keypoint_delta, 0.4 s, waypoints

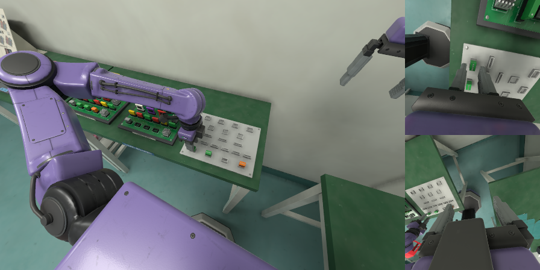R 405 220 304, 0 100 0, 89 0 -46, 94. L -40 488 303, -1 100 0, 35 0 94, 29. Camera 541, 0 82 58, 100 0 0

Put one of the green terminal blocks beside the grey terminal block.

R499500500 L499526501503500500503500500
